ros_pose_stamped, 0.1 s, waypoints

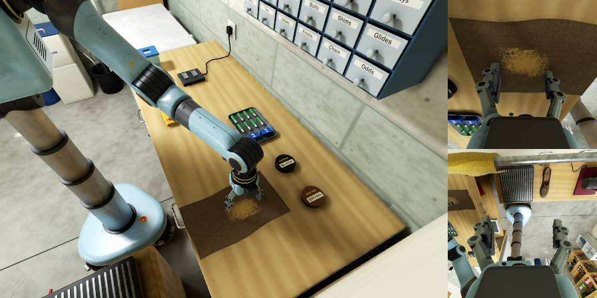R 621 -96 1419, 0 0 -100, 0 -100 0, 104. L 522 535 914, 0 0 -100, 3 -100 0, 81. Camera 810 356 1568, -59 26 -76, 43 90 -3
right_pose: {position: {x: 0.6212, y: -0.0958, z: 1.4193}, orientation: {x: 1.000, y: 0.000, z: -0.001, w: 0.000}}
right_gripper: {position: 0.1040}
left_pose: {position: {x: 0.5224, y: 0.5353, z: 0.9145}, orientation: {x: -1.000, y: -0.014, z: -0.001, w: 0.001}}
left_gripper: {position: 0.0812}

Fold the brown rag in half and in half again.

right_pose: {position: {x: 0.6220, y: -0.0955, z: 1.4199}, orientation: {x: 1.000, y: 0.000, z: 0.000, w: 0.000}}
left_pose: {position: {x: 0.5218, y: 0.5160, z: 0.9409}, orientation: {x: -1.000, y: -0.015, z: 0.000, w: -0.002}}
left_gripper: {position: 0.0811}
